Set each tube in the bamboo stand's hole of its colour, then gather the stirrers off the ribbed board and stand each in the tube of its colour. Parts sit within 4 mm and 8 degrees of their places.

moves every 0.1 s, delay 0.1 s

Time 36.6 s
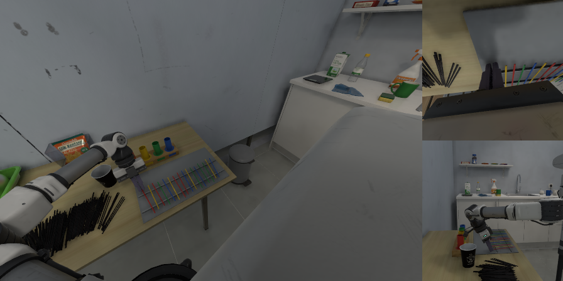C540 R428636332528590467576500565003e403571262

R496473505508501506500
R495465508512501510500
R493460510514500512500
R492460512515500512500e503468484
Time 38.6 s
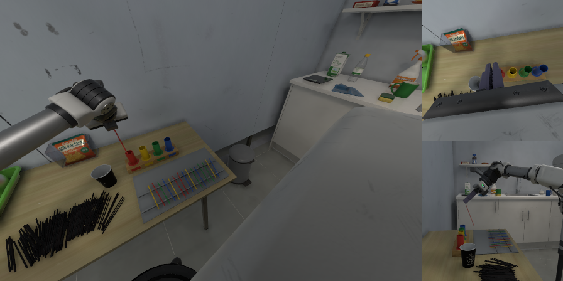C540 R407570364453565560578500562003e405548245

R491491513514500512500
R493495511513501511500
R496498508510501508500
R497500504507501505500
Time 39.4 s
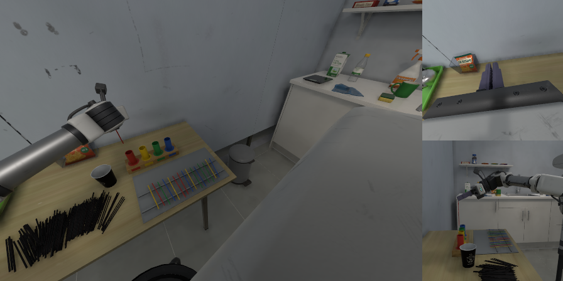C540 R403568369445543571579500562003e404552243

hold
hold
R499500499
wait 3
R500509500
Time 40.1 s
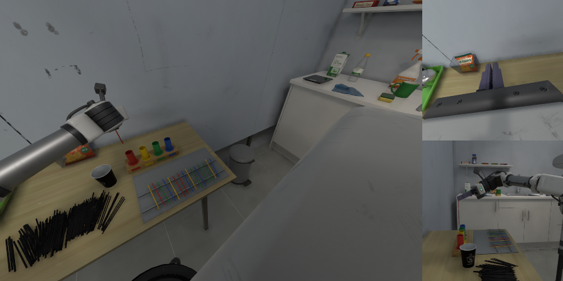C540 R403568369445543571579500561003e404552243

R500519500
R500533500
R500544500
R499550500e494530500
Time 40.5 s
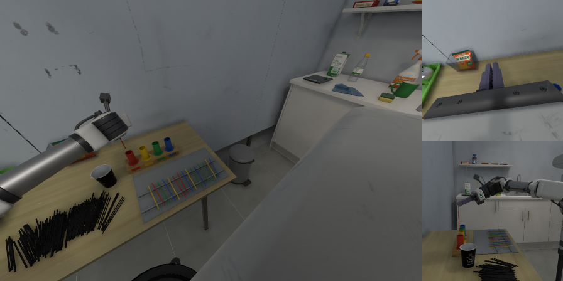C540 R403580369445543571579500562003e402558243

R499549501e495531502
R500543500
R500535500
R500524500
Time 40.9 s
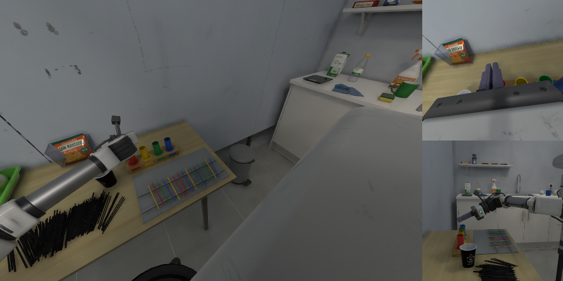C540 R403599369445543571579500561003e401569243

R500514500
R500507500
hold
R500501500
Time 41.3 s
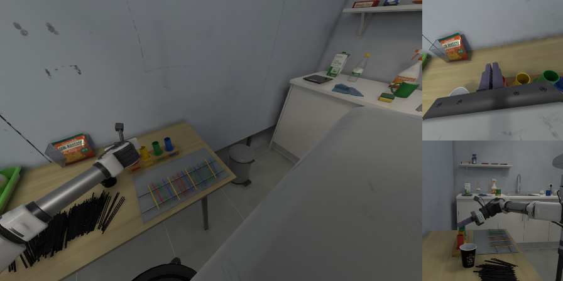C540 R403602369445543571579500561003e401572244

hold
hold
R500502500
R501504501
hold
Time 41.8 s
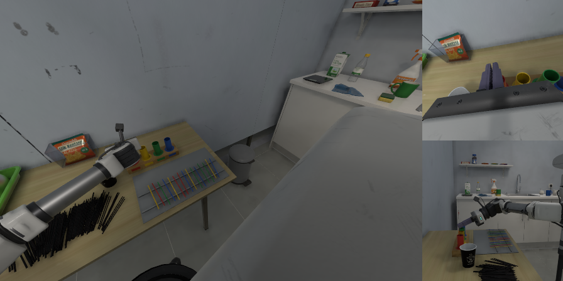C540 R403603369445543571579500561003e401572244

R500502500
hold
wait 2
R500501500500500500510
R500500500
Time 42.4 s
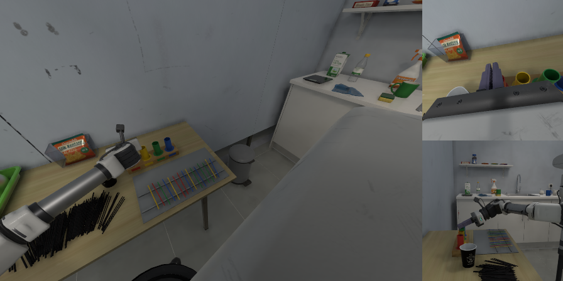C540 R403603369445543571579500561003e400573244

hold
hold
hold
hold
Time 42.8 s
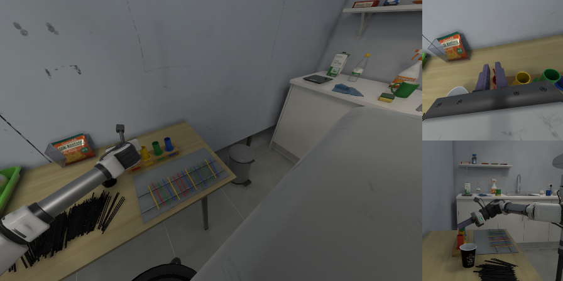C540 R403603369445543571579500561013e401573244

hold
R502499498498500498500
R504498495495500496500
R508498490490500493500
R511498487487500490500
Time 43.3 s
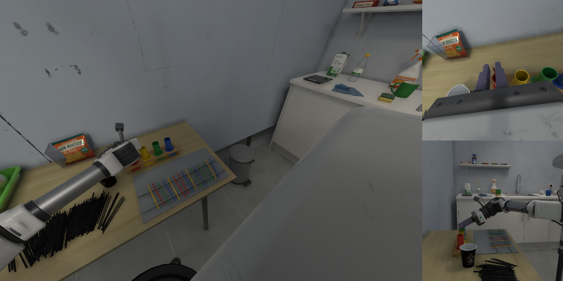C540 R405603367447551568579500561013e401568243

R513500486485500488500
R513502486484500488500
R512504486484501488500
R512506486484501488500e502491506
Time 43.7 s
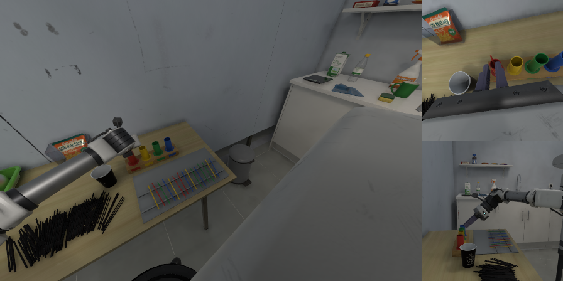C540 R410603361458572555579500561013e402560244

R512509487484500488500e501496509
R513511488484500488500
R512512488484500488500
R512513488484500488500
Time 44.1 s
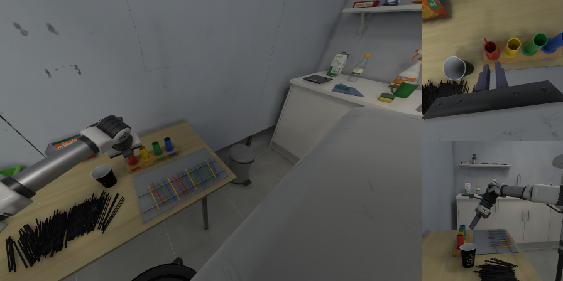C540 R415607355472589537580501561013e402558248

R511514488484500488500
R511515488485500488500
R511515488485500488500
R511516489484500488500
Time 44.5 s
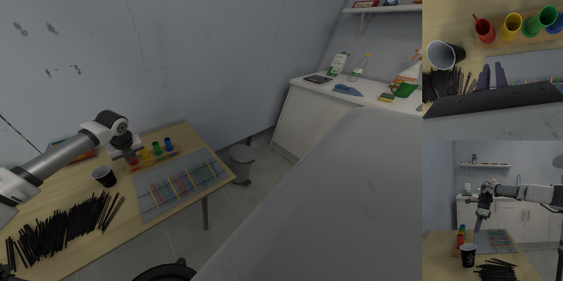C540 R420614350490599513580500560013e403560254

R511516490484500488500
R510516490484500488500
R510516490485500488500
R509516490485500488500
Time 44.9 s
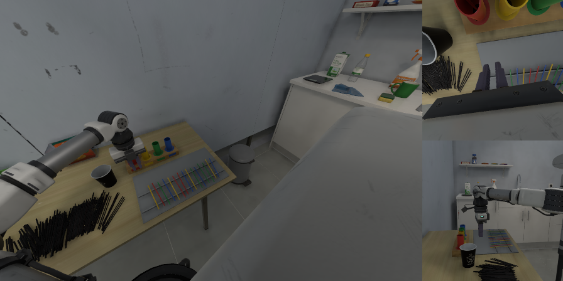C540 R424620346505600493580500560013e404563261

R509516490484500488500
R508515490484500488500e504509518
R508513492485500489500e506501519
R506510493488500491500e505501516
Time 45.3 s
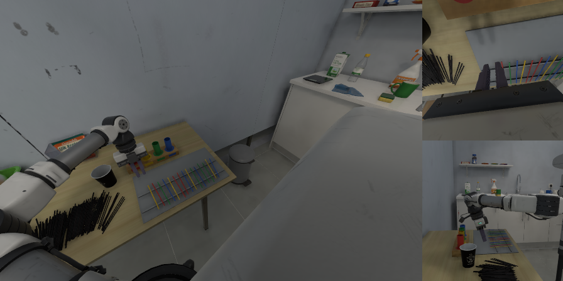C540 R428626342521593472580500560013e405567269

R504508495492500494500e503503510
R503507496e500505502
R502505498
R501503499
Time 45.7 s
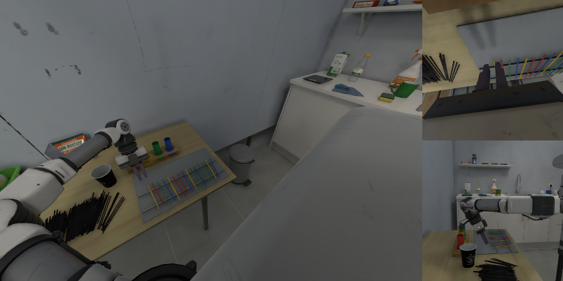C540 R429629340526590465580500560013e406568271

hold
hold
hold
R503508496
R506516492500501500500
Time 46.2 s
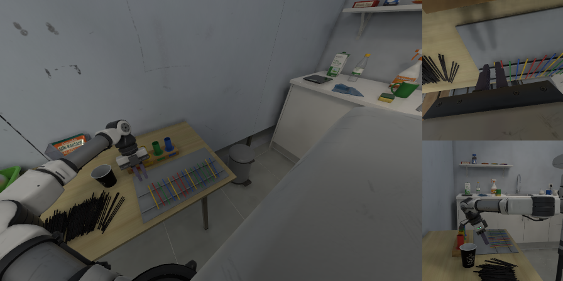C540 R430631339526590465580500560013e406569270

R506519492
R504516495
R502511498
R501506500
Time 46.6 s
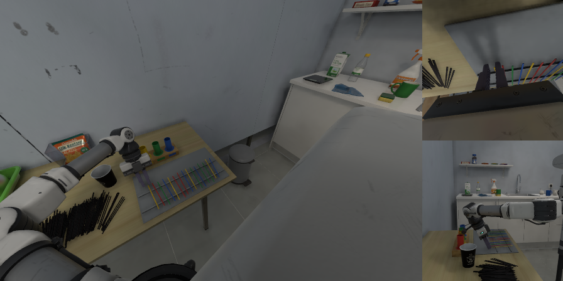C540 R431637337526590465581500559013e405572269

hold
hold
R500501500500500500487
hold
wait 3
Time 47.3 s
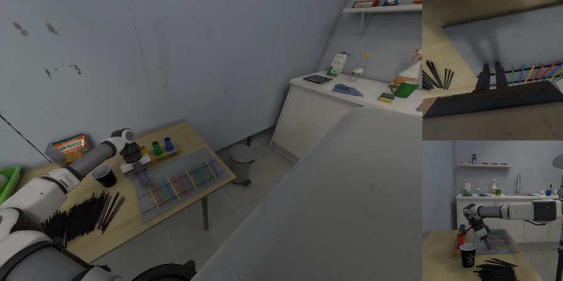C540 R431637337526590465580500559003e405572269

hold
hold
hold
R500493501501500501500
R500484503503500502500
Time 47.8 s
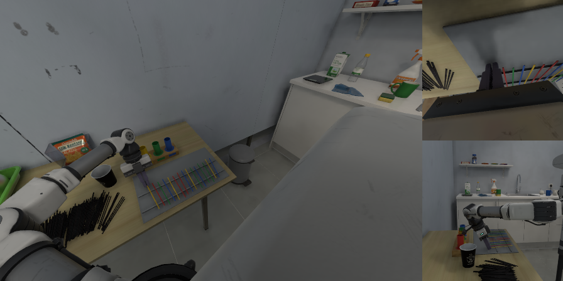C540 R431636337525590465580500559003e405572269

R498473506508500506500
R496466508512500509500
R495461511515500511500
R495459513515499511500
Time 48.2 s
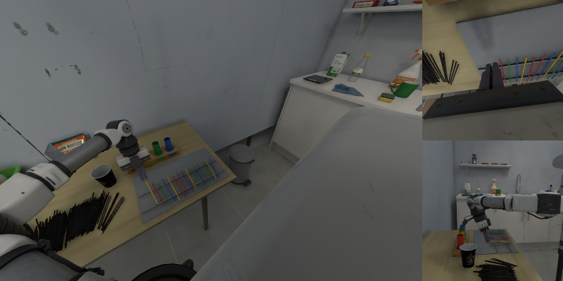C540 R430621342513598483580500559003e404563264

R494459515515499512500
R494460516515500512500
R493461517516500512500
R493461518516500512500
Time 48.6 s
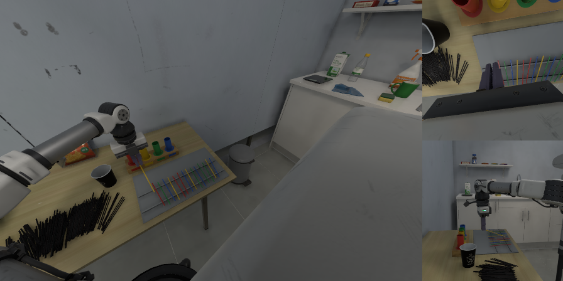C540 R427605348496600505580501560003e405552259

R493462518516500512500
R493463519515500512500
R493465520515500511500e502492496
R492466520516500511500e500499498
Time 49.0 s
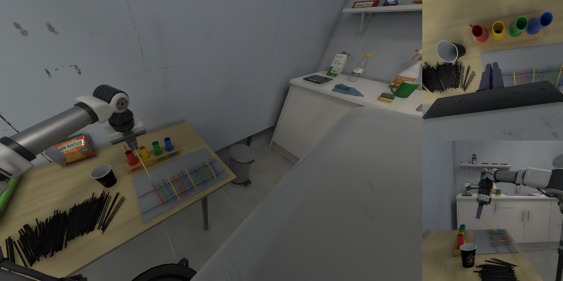C540 R424591355482596523580501560003e407545256

R492468520516500512500e501497497
R493469520516500512500e502493497
R493472520515500512500e500499500
R493475519515499512500e497508502
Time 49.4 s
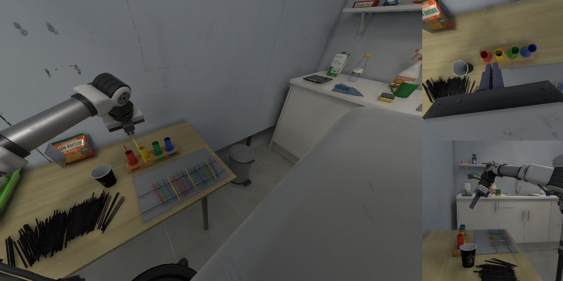C540 R421577365465582545580501561003e407544256

R493479519516499512500e498507502
R493480519516500512500e499502499
R493484517516500512500
R494488516515500512500
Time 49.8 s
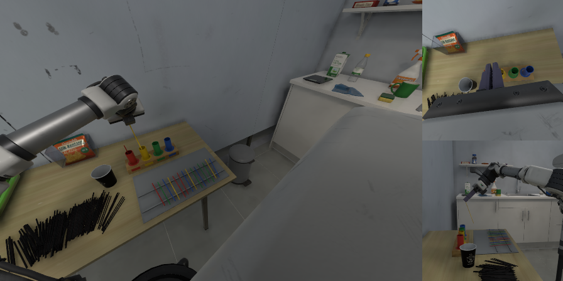C540 R418570371453565560579500561003e407546256

R495492514515500511500
R496495512513500510500
R497497508510500507500
R499499505506500505500
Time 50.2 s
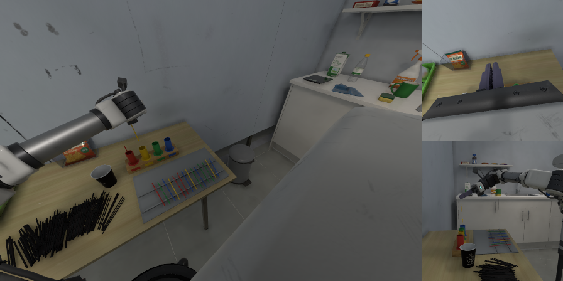C540 R416568377445545571579500561003e406548256

hold
R500500501501500501500
hold
hold
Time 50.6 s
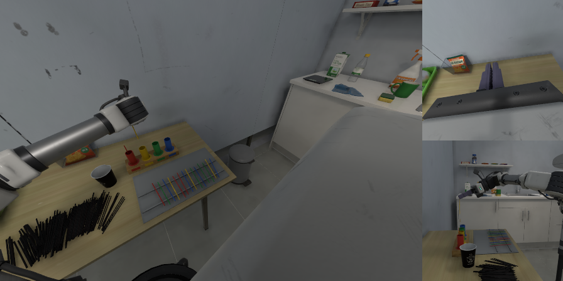C540 R416568377445543571579500561003e406548256

R500509500
R500519500
R499534500500500501500
R499546500e495523504
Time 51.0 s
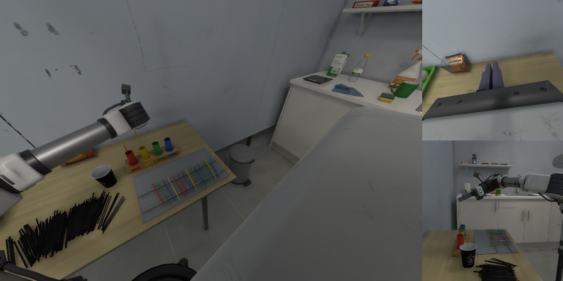C540 R416575377444543571579500561003e405551256

R500552500499500501500e494528505
R500551500
R500544500
R500537500
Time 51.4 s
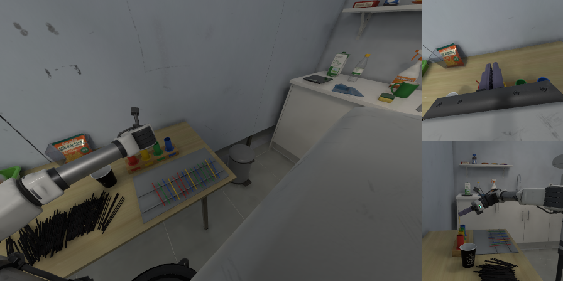C540 R416595377444543571579502561003e403562258

R500525500
R500515500
R500507500
hold
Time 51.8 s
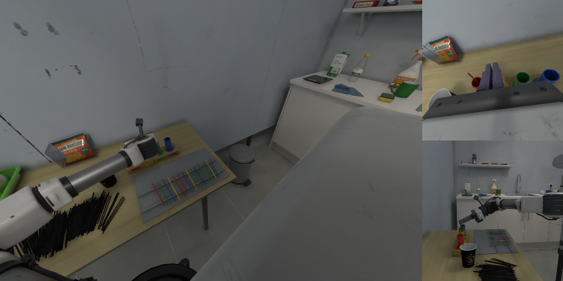C540 R417603377444543571579502561003e403566259

hold
hold
R500500500500500500510
hold
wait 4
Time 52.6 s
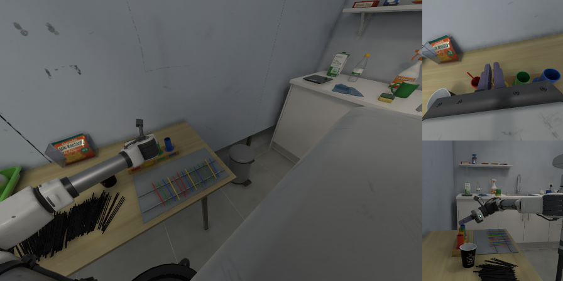C540 R417603377444543571579501561013e403566259

hold
hold
R502499498497500498500
R504499495495500496500
R507498490491500493500
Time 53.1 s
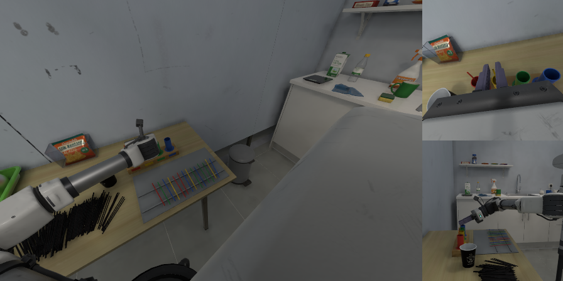C540 R417603376445546570579502561013e403565259

R509498486487499490500
R510499485485500488500
R510502485485500487500e502490499
R509505484485500487500e501495499
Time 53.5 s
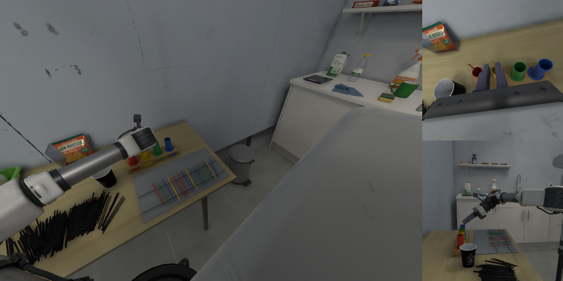C540 R420603371453565560579501561013e404559257

R509507484484499487500e500497500
R508508484484499488500
R507510484485500488500
R507512485485500487500
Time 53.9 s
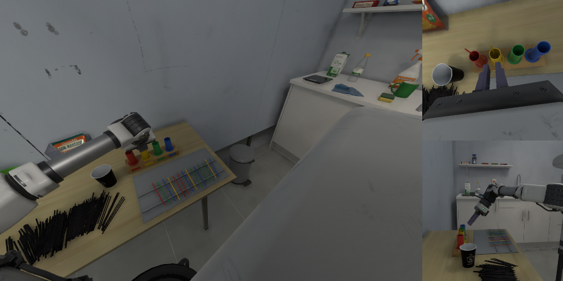C540 R424605364465583543579501562013e404558258

R506513485485500487500
R506514485484499488500
R505515485484499488500
R505516486485499488500
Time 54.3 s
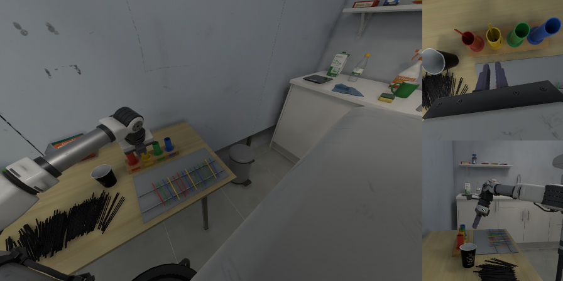C540 R427611357483596520578500562013e404560261

R505516486485500487500
R505516486485500487500
R505516487485500488500
R505517488484499488500
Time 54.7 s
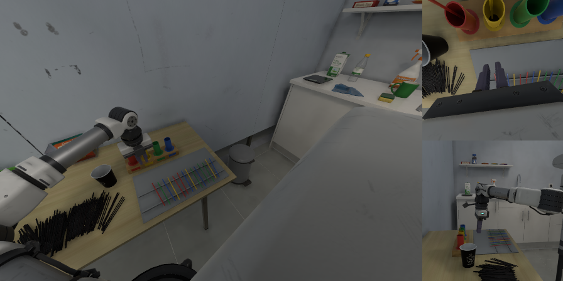C540 R429617352499600502578499562013e404564265

R505516488484499488500
R505515488485500488500
R505515489485500488500e504508514
R505513490486500488500e505500515
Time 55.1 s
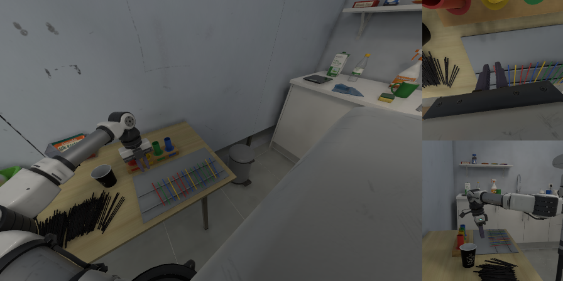C540 R431624347516597480578500562013e406569270

R504511492488500490500e505496513
R503508494492500494500e504495509
R502507497e502495503
R502505498e500497499
